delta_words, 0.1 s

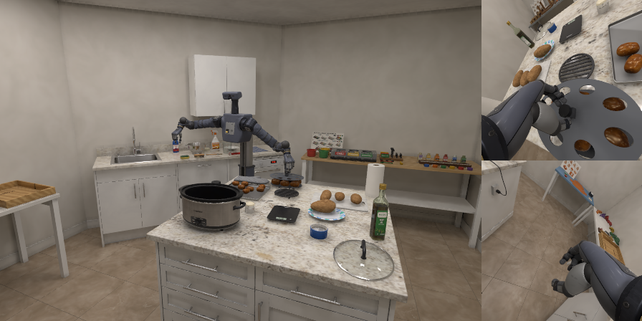R -593 427 2630, 0 100 1, -50 0 -87, 22, tips 15 21 124, 15 73 126, 7 43 74, -10 40 66, -21 39 59. L 371 589 2186, 0 100 1, -19 -1 98, 31, tips 15 -24 124, 24 -70 125, 6 -70 125, -10 -40 64, -22 -40 58. Base. Camera 715, 0 22 97, 100 0 0

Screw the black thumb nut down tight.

R near 1 open 1t500500500i500500500m500500500r500500500l500500499 L left 1 down 1 near 1 ccw 25t500500500i500501500m500500500r500500501l501501501 B500500500
